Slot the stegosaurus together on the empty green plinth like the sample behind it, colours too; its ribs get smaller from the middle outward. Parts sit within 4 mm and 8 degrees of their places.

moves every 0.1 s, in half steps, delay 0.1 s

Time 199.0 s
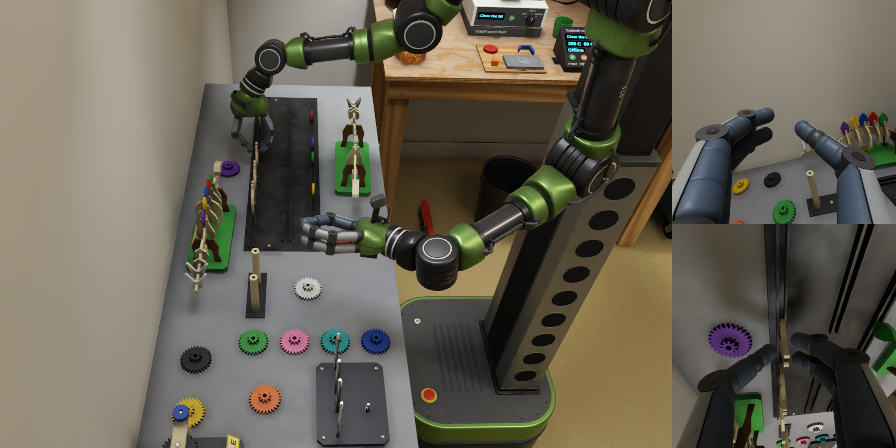C546 R462759561512597481599491515010t500486645i512514646m488513647e555676572 L497707442401488502498534594022t500520645i512481647m488481647e623688470

Rt500505500i500495500m500495500
Rt500505500i500495500m500495500
Rt500505500i500495500m500495500
Rt500501500i500499500m500495500
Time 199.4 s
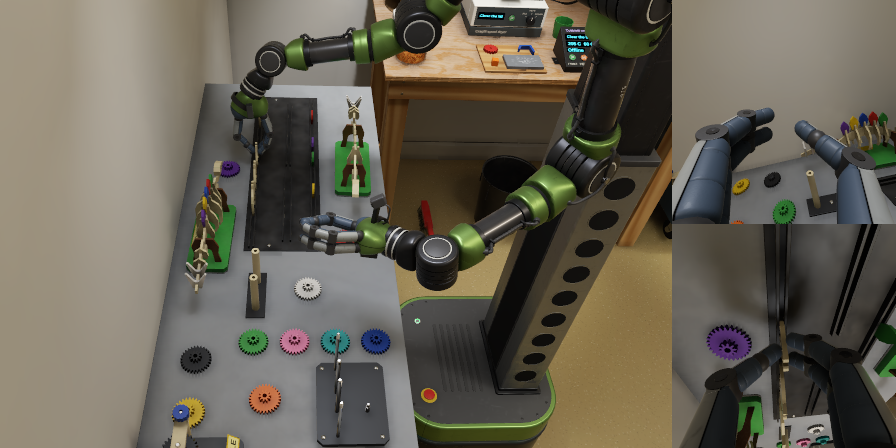C546 R462759561511597481599491515002t500490646i512510647m488509647e555676572 L497707442401488502498534594022t500520645i512481647m488481647e623688470

R502494499t500504498i500497498m500497498
R502490499t500512494i500490496m500492496
R502482499t500520489i500485493m500487493
R503476500t500521488i500483492m500485492
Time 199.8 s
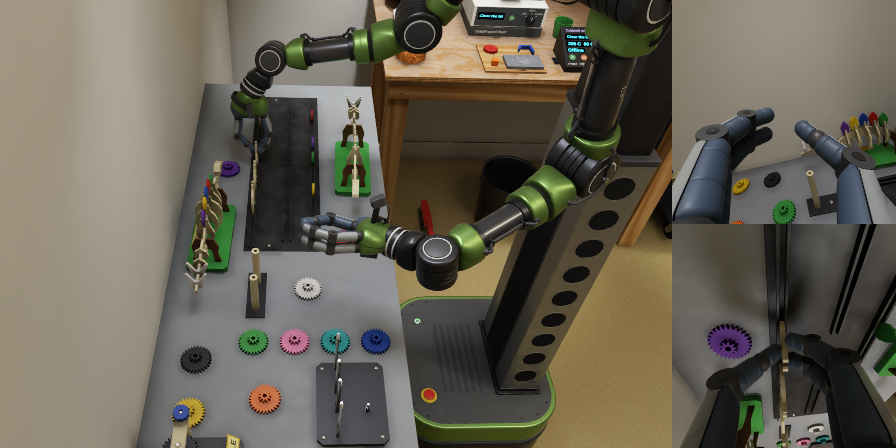C546 R462758561511597481599491515000t500492645i512509646m488508646e556676572 L497707442401488502498534594022t500520645i512481647m488481647e623688470

R503480500t500519489
Rt500519490
hold
hold
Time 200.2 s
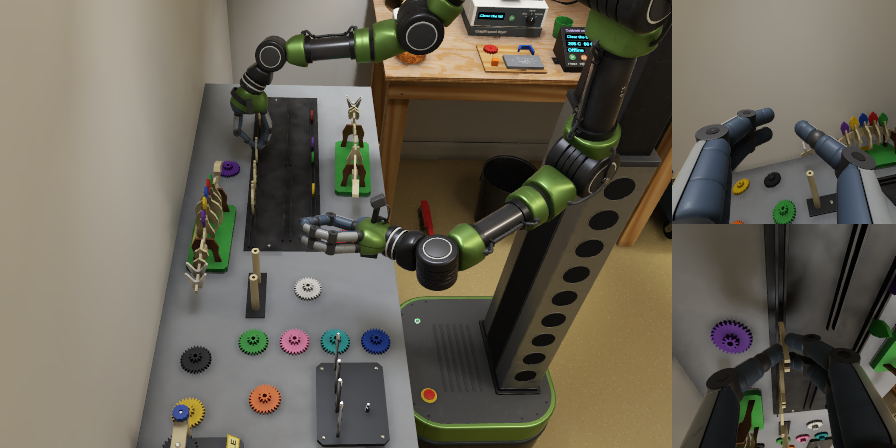C546 R462756561511598481599491515000t500492644i512509646m488508646e556677572 L497707442401488502498534594022t500520645i512481647m488481647e623688470

R510474500500482500500
R520454503500460500500
R535448504502430499500
R546458506503408498500
R552468507503394498500
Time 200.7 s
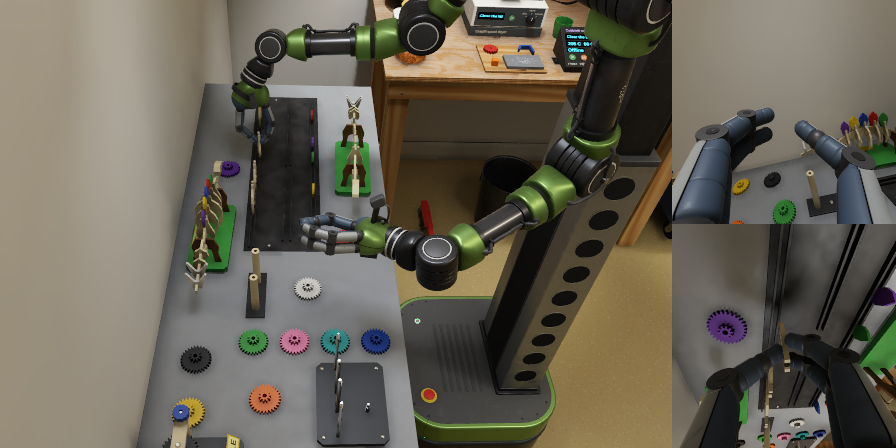C546 R466750562516598485592491539000t500492644i512509646m488508646e558677573 L497707442401488502498534594022t500520645i512481647m488481647e623688470

R550472508499390498500
R550474508497388500500
R552474507497388500500
R553474506500388503500
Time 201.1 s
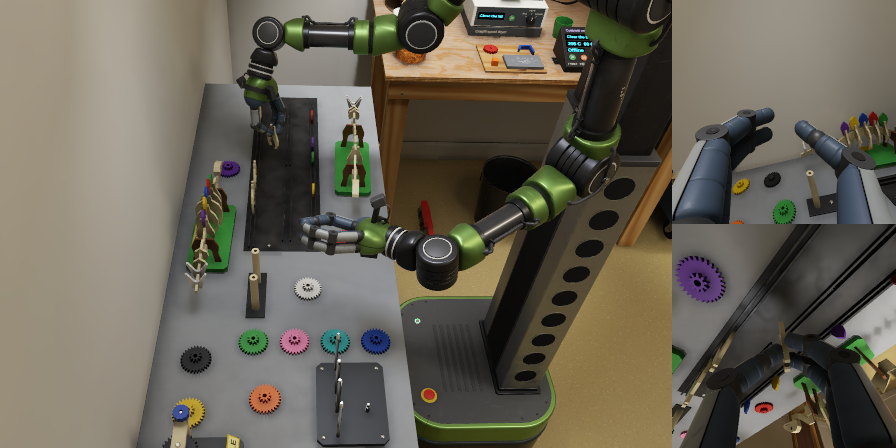C546 R474745564522598498552490585000t500492644i512509646m488508646e557677574 L497707442401488502498534594022t500520645i512481647m488481647e623688470

R555474505502388506500
R558476505508390511500
R561474506514392520500
R563474506519396530500
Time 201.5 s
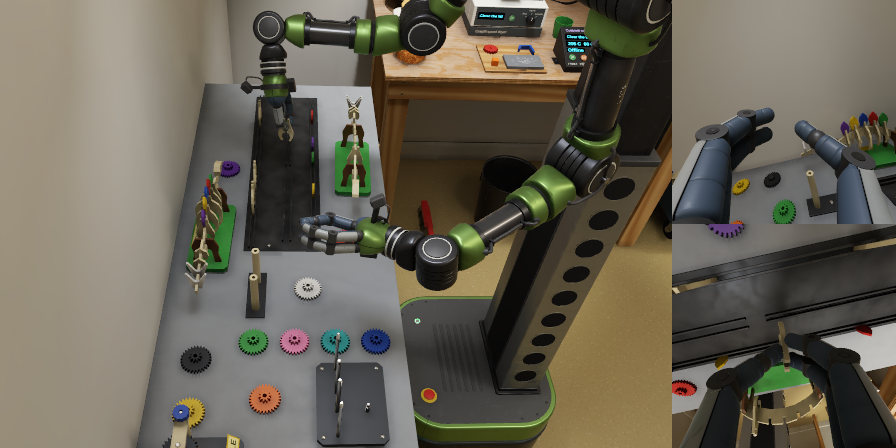C546 R483741565513598513491488599000t500492644i512509646m488508646e562679572 L497707442401488502498534594022t500520645i512481647m488481647e623688470

R566474507525400539500
R565476508529402543500
R559478507530402542500t500518491m500484493
R553480506533400536500
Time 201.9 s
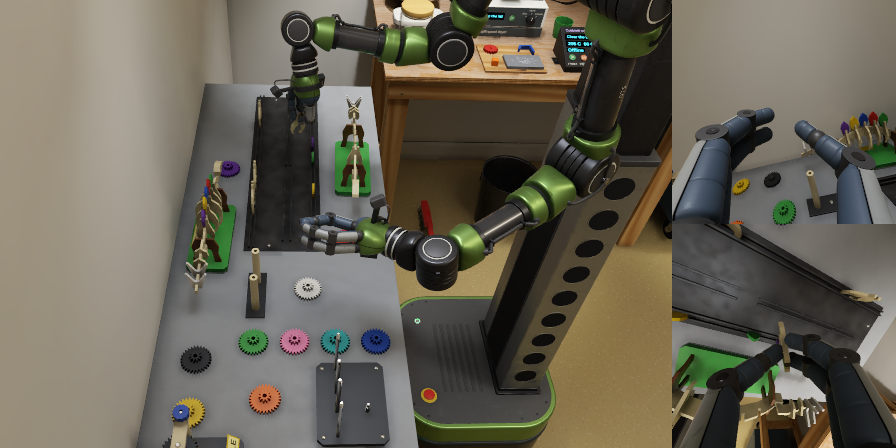C546 R492737567479595525444468576000t500492644i512509646m488508646e583687569 L497707442401488502498534594022t500520645i512481647m488481647e623688470

R549482507534398527500
R546482509537396518500
R544482510539394509500
R546482509537394500500
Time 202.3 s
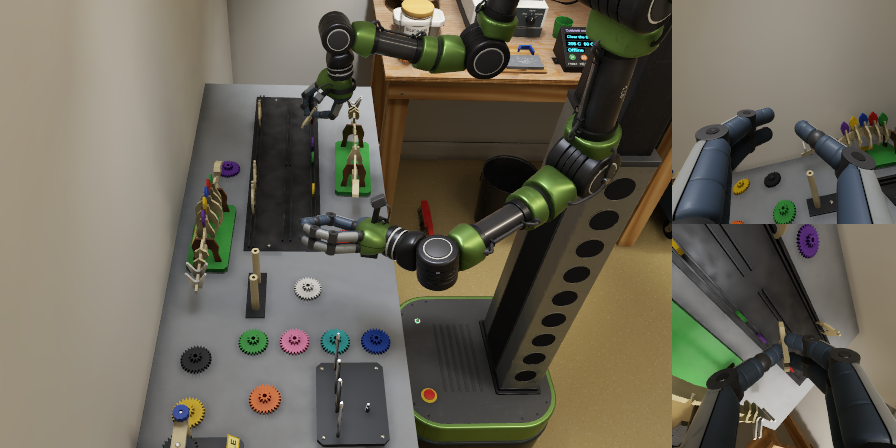C546 R499734568451584521420446526000t500492644i512509646m488508646e599690570 L497707442401488502498534594022t500520645i512481647m488481647e623688470

R549480510537394493500
R549478510538396485500
R549478510538396480500
R546478509536398472500
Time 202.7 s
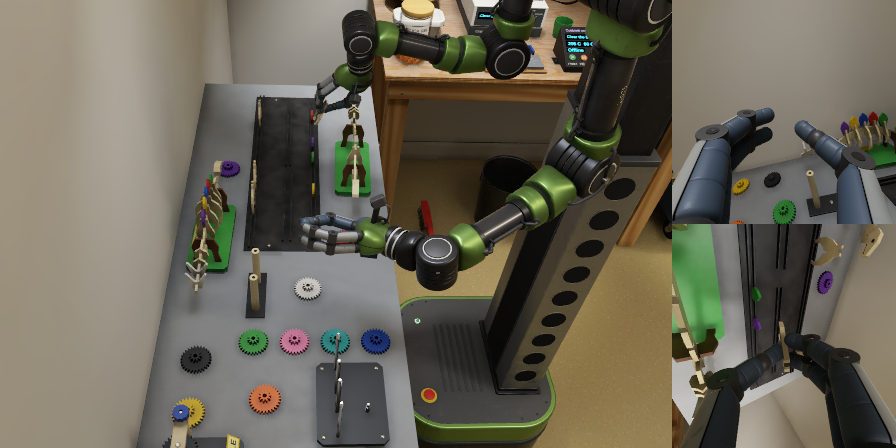C546 R508730569446584505423453457000t500492644i512509646m488508646e608690571 L497707442401488502498534594022t500520645i512481647m488481647e623688470

R547478511533398467500
R551476510531400461500
R557476511528400460500
R560484511524396465500
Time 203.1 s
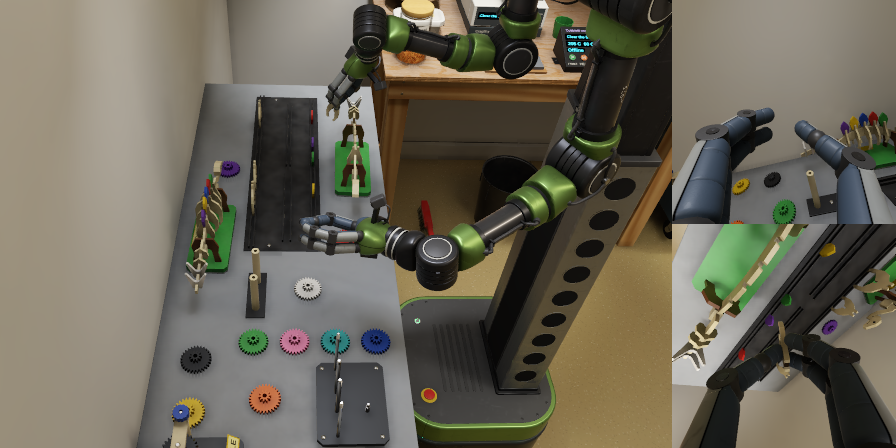C546 R516727571464593494455477414000t500492644i512509646m488508646e611689571 L497707442401488502498534594022t500520645i512481647m488481647e623688470

R560500511519398472500
R549534510512416482500
R533562508506440491500
R518574504
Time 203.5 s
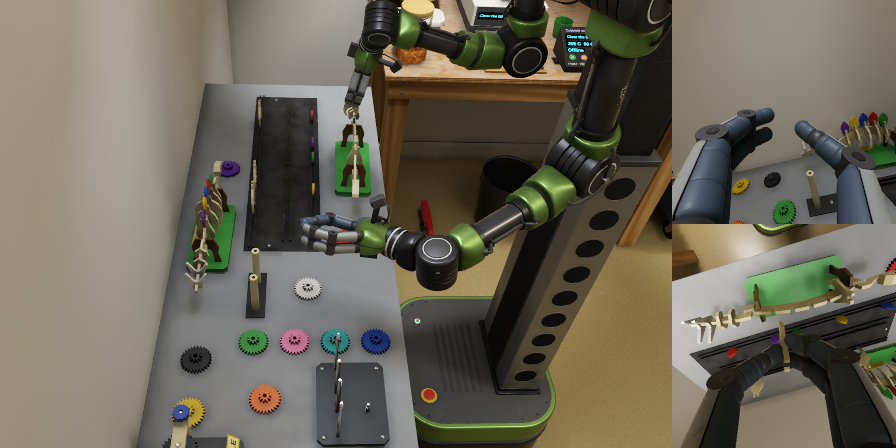C546 R524730572481598488501488401000t500492644i512509646m488508646e619689572 L497707442401488502498534594022t500520645i512481647m488481647e623688470

R507566503500486500500
R502544499
hold
hold
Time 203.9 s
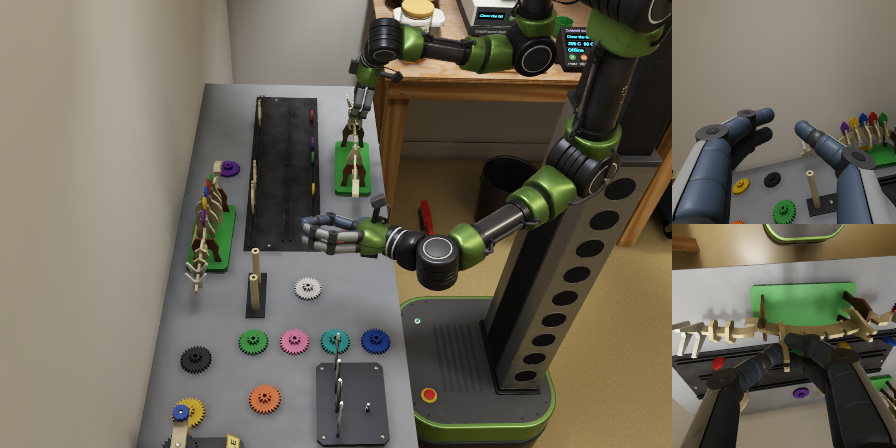C546 R525739573482598487507488401000t500492644i512509646m488508646e621688572 L497707442401488502498534594022t500520645i512481647m488481647e623688470

hold
hold
R504500499501500502500
R504502499503500500500
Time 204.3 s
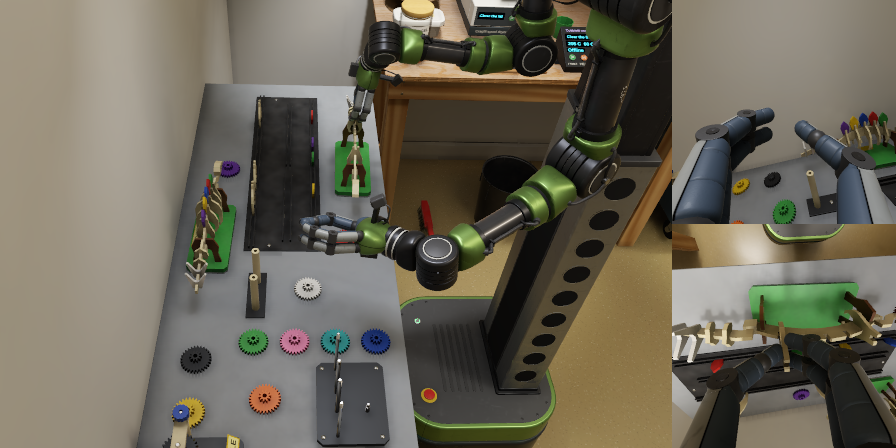C546 R525739573482598487507488401000t500492644i512509646m488508646e622688572 L497707442401488502498534594022t500520645i512481647m488481647e623688470

R504506499
R503508500
R503508500
R501508502
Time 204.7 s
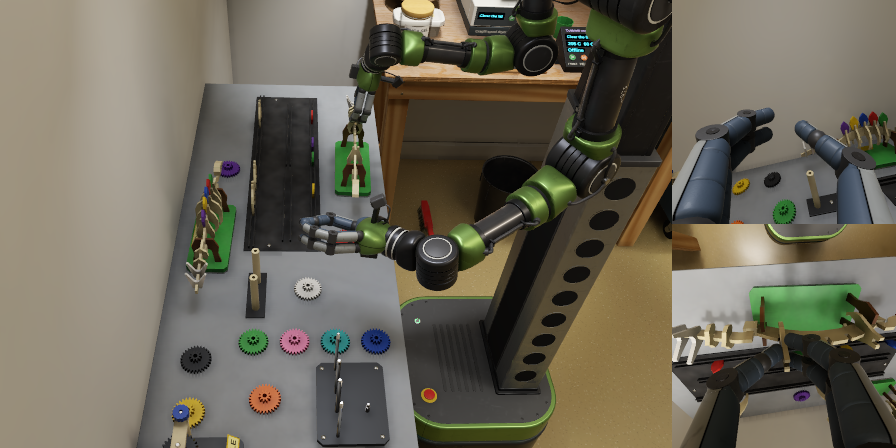C546 R525741572482598488507490401000t500492644i512509646m488508646e622688573 L497707442401488502498534594022t500520645i512481647m488481647e623688470

R503508500
R501508502
R503510500
R501510502
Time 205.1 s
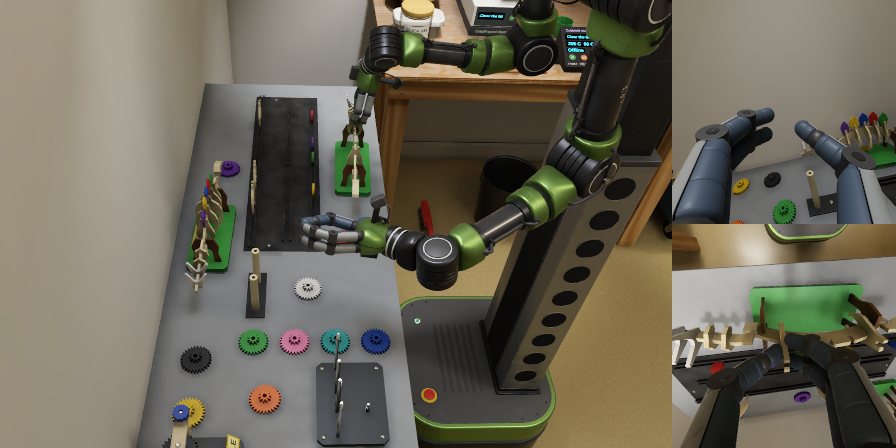C546 R525742573482598488507490401000t500492644i512509646m488508646e622688573 L497707442401488502498534594022t500520645i512481647m488481647e623688470

R503510500t500517492i500483492m500484492
R503510500
R503512500
R503512500
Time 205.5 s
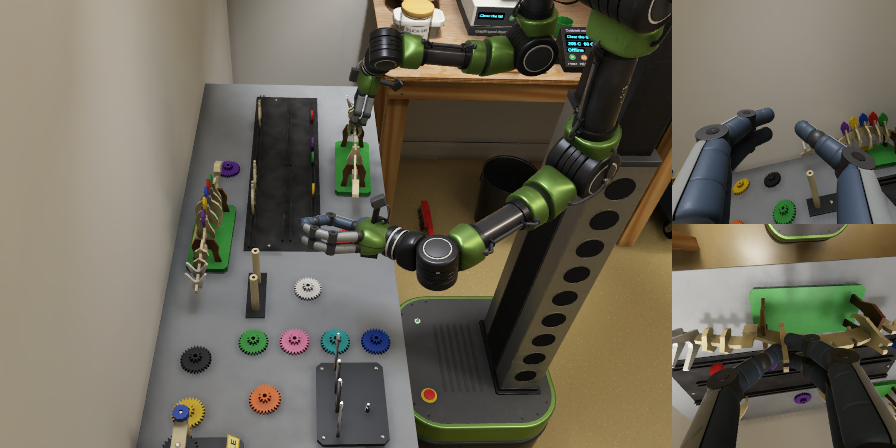C546 R525743573482598488507489401000t500492645i512509646m488507646e622688573 L497707442401488502498534594022t500520645i512481647m488481647e623688470

hold
hold
hold
hold
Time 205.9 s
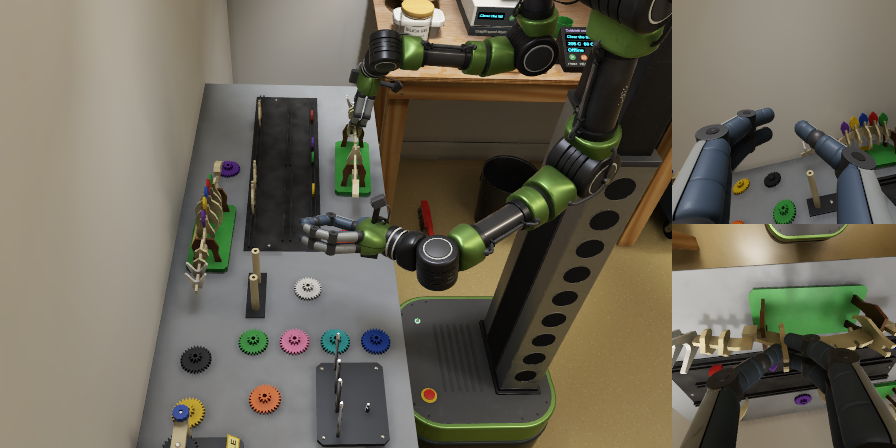C546 R525744573481598488507490401000t500492645i512509646m488507646e622688573 L497707442401488502498534594022t500520645i512481647m488481647e623688470

hold
hold
R503500500t500509496i500491496m500492497
R503498500t500501500i500499500m500499500
Rt500499500i500501500m500501500
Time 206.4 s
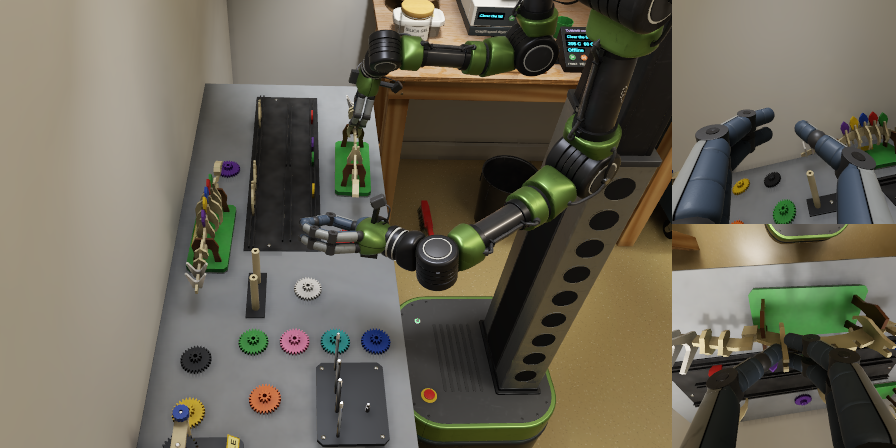C546 R525744573482598488507490401002t500490645i512510647m488509646e622688573 L497707442401488502498534594022t500520645i512481647m488481647e623688470

R503496500t500497500i500503500m500503500
R503490500
R503482500
R503462500t500499500m500502500
R502446499501502502500t500498500i500501500
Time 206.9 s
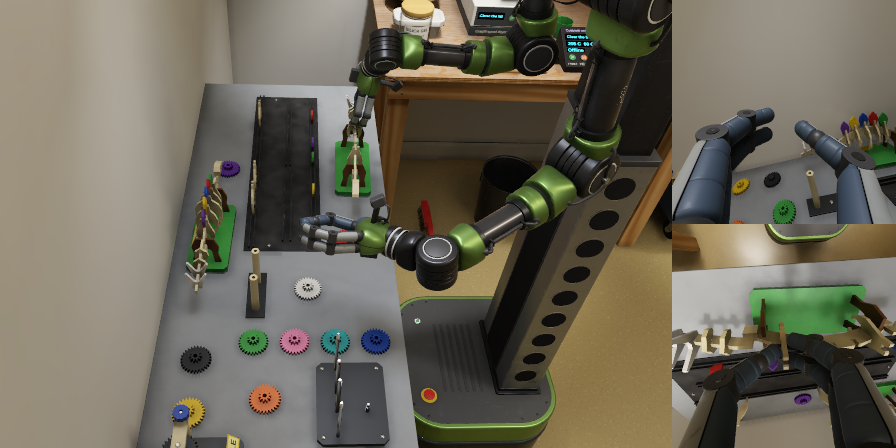C546 R525742573482598488507490401006t500488645i512512646m488511646e622688573 L497707442401488502498534594022t500520645i512481647m488481647e623688470

R500450486502508503500m500502500
R499466474503514505500
R500484476
R501494484502508503500
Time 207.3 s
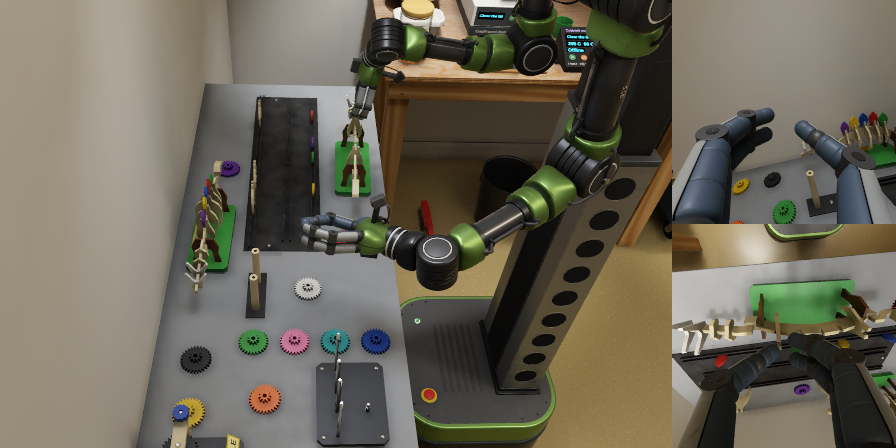C546 R525735570479597491502491400009t500486645i512513646m488513646e621688574 L497707442401488502498534594022t500520645i512481647m488481647e623688470

hold
hold
hold
hold
R503504500499500498500
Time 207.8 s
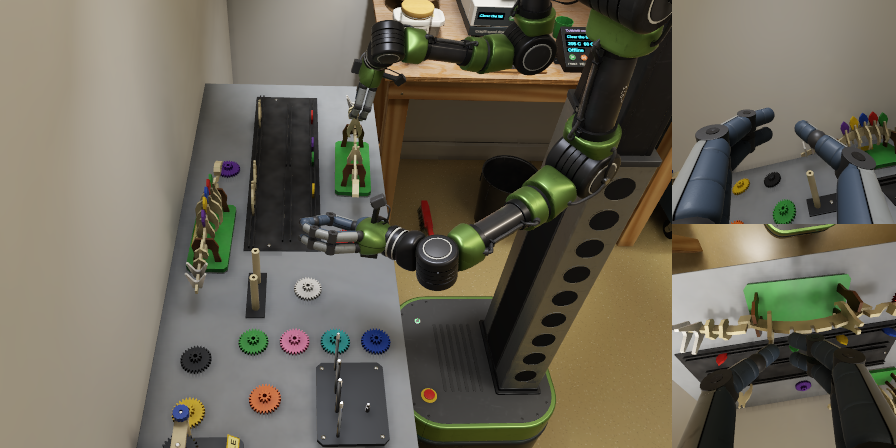C546 R525735569478597492500492400009t500486645i512513646m488513646e621688574 L497707442401488502498534594022t500520645i512481647m488481647e623688470

R503508500
R503510500
R501510502
R501508502
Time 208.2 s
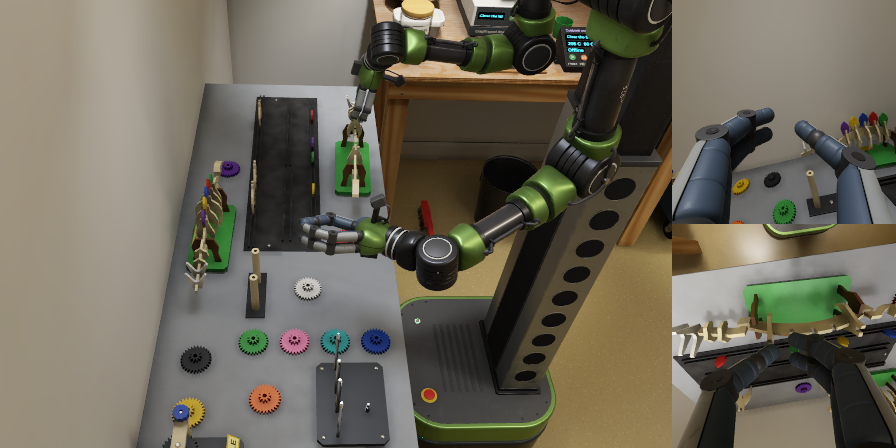C546 R525736569479597492500491400009t500486645i512513646m488513646e621688574 L497707442401488502498534594022t500520645i512481647m488481647e623688470

R501508502
R502510499t500499501
R502512499
R502512499
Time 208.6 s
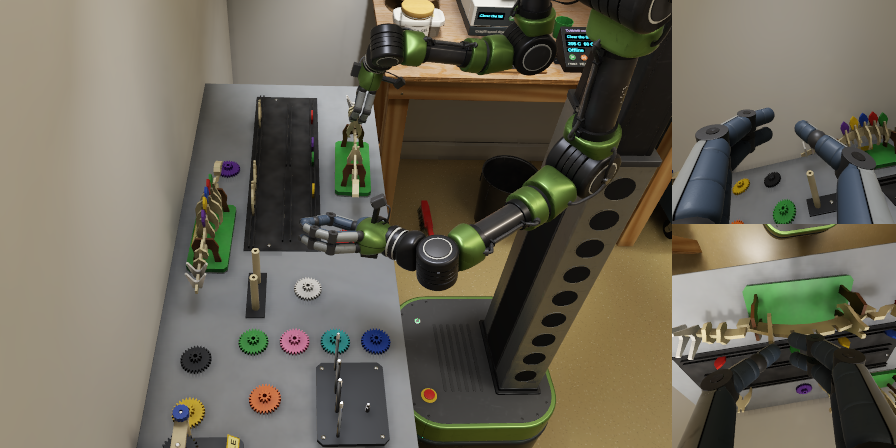C546 R525737569479597492500491400008t500488645i512513646m488513646e621688574 L497707442401488502498534594022t500520645i512481647m488481647e623688470

R501512502t500497501
hold
hold
R503506500t500496502
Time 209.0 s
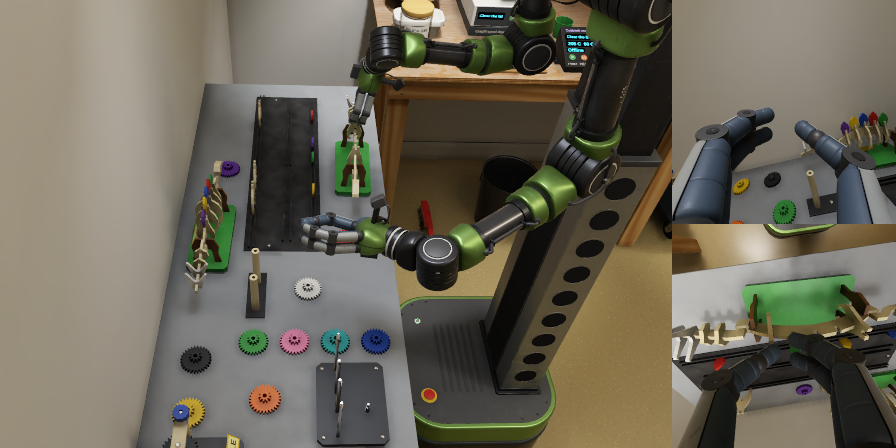C546 R525738569479597492500492400007t500488644i512513646m488513646e621688574 L497707442401488502498534594022t500520645i512481647m488481647e623688470

Rt500495502
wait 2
R503502500t500494502
R502498499t500494503
R502494499
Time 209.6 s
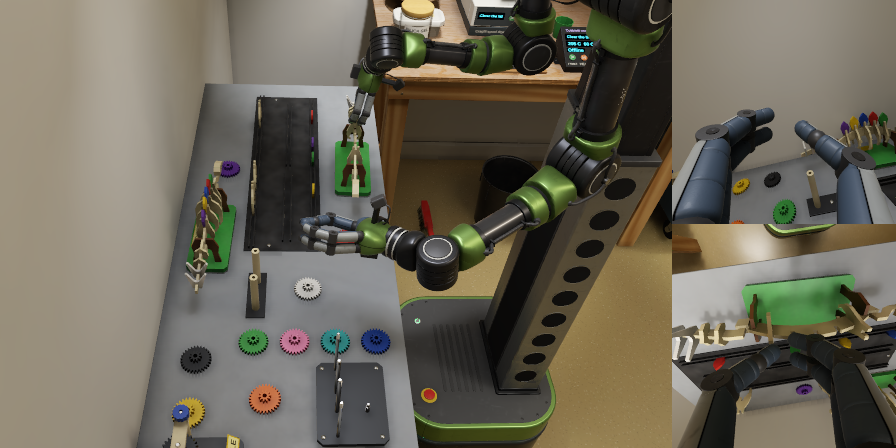C546 R525738569479597492500492400009t500486645i512513646m488513646e621688574 L497707442401488502498534594022t500520645i512481647m488481647e623688470

R502488499
R503482500
R503476500t500500499
R503480500t500503498
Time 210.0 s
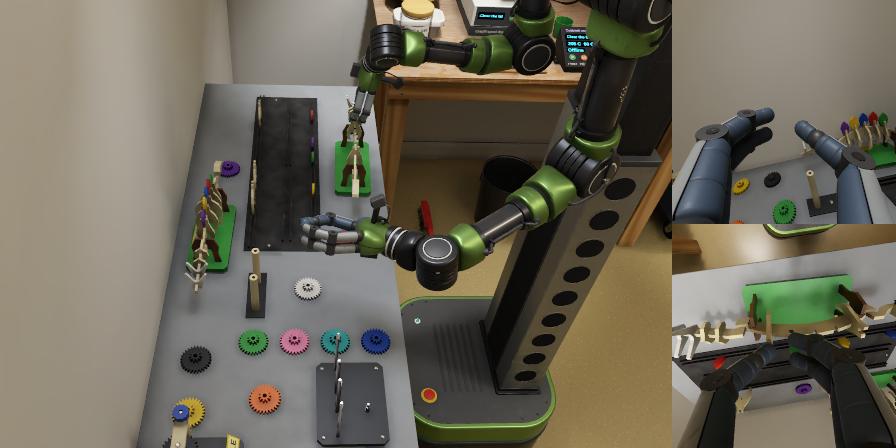C546 R525736569479597492500491400013t500482647i512513646m488513646e620688574 L497707442401488502498534594022t500520645i512481647m488481647e623688470

hold
Rt500503499
hold
Rt500501500
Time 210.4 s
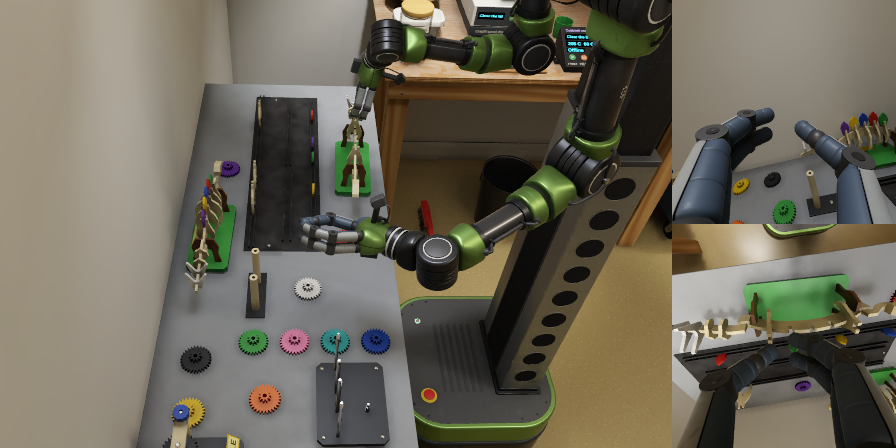C546 R525734569479597492500491400009t500486645i512513646m488513646e620688574 L497707442401488502498534594022t500520645i512481647m488481647e623688470

hold
R495494503500514500500t500491500i500509500m500509500
R483482510498538501500t500489500i500511500m500511500
R468480518495566503500
R456490524488586511500
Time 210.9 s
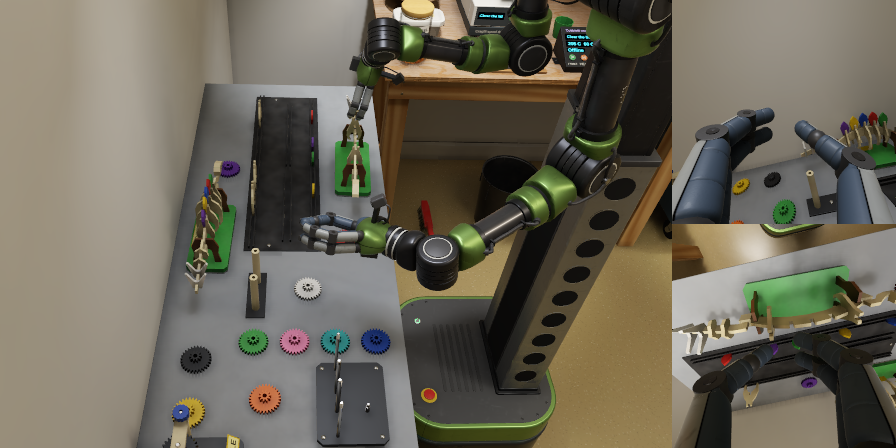C546 R522732570477597494483490402027t500477646i512522647m488522646e616689573 L497707442401488502498534594022t500520645i512481647m488481647e623688470

R451502528482596520500
R449510529478598531500
R452510529476598535500
R455512530474598536500
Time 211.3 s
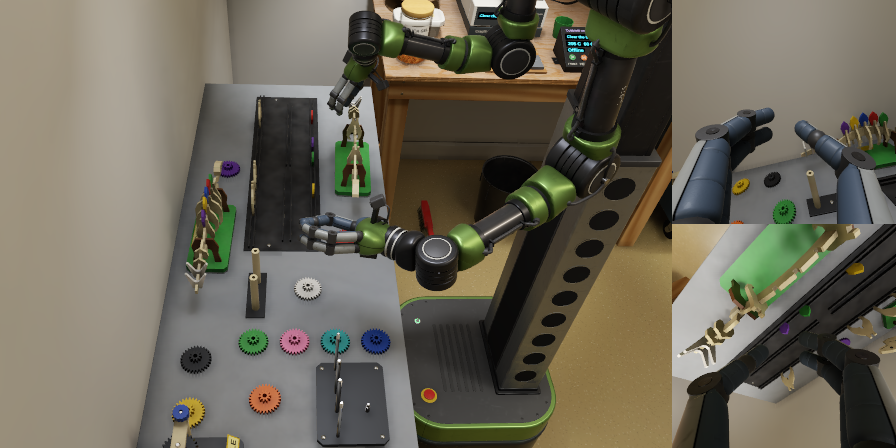C546 R513733575462592500437474427031t500475646i512524647m488524646e609690571 L497707442401488502498534594022t500520645i512481647m488481647e623688470

R455510527472600533500
R457510526469600529500
R459508522466600524500
R462508522464602518500
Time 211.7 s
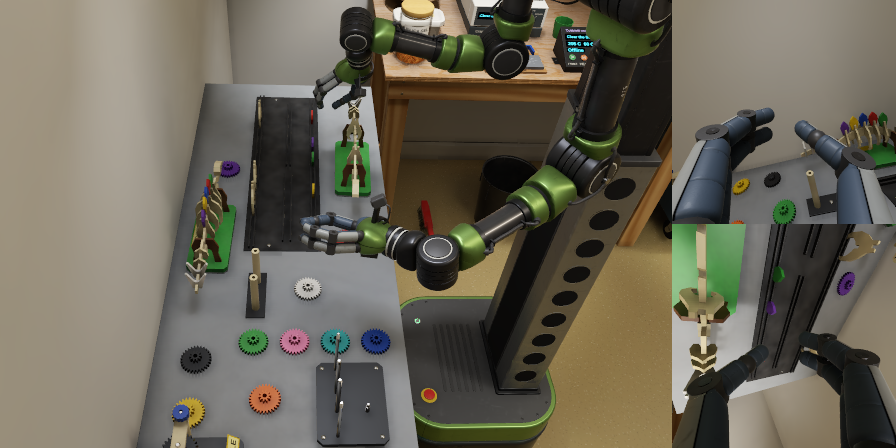C546 R505735579449585511415452477031t500475646i512524647m488524646e604690570 L497707442401488502498534594022t500520645i512481647m488481647e623688470

R461506521464602511500
R459506522463602504500
R456506524463602497500
R456506524461602491500
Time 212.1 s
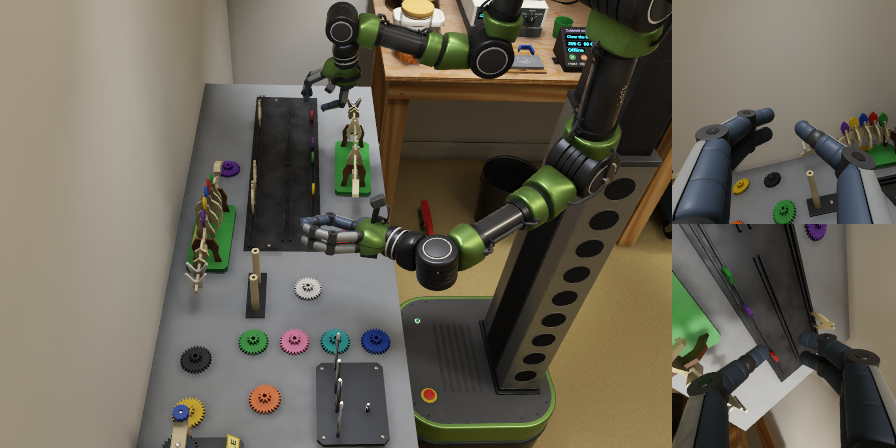C546 R497737583457588522424452544031t500475646i512524647m488524646e595689571 L497707442401488502498534594022t500520645i512481647m488481647e623688470

R456506524463600482500
R454506525463598475500
R451506528464596470500
R446508531466598470500
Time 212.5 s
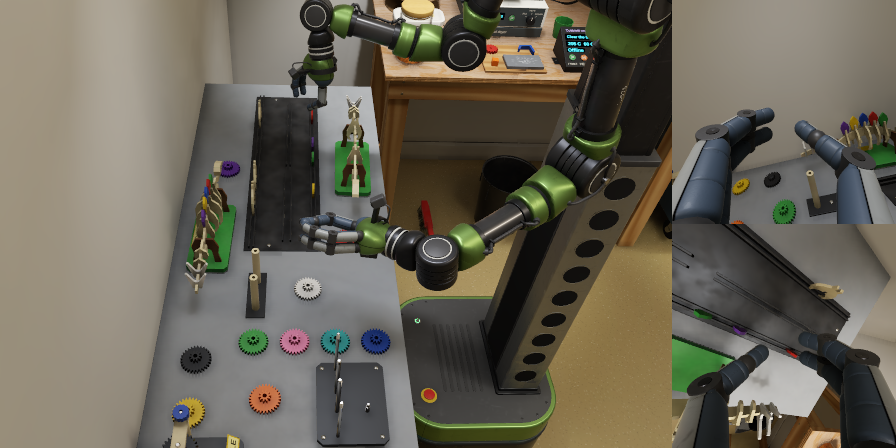C546 R491738587479596521452471583031t500475646i512524647m488524646e578686575 L497707442401488502498534594022t500520645i512481647m488481647e623688470

R444508532470600472500
R446508531477602477500
R448508530482604486500
R449508529490606493500
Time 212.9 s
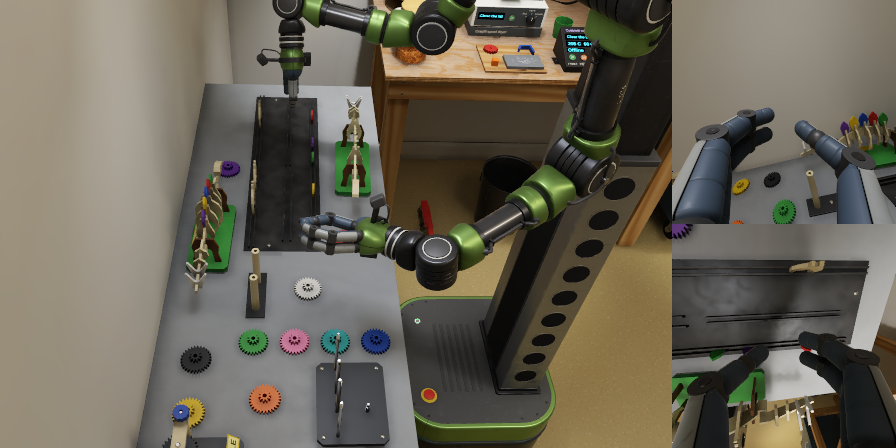C546 R481740592503599511504489599031t500475646i512524647m488524646e564680581 L497707442401488502498534594022t500520645i512481647m488481647e623688470

R451508528495608496500
R451508528500610500500
R451508528504610502500
R453508526505608504500
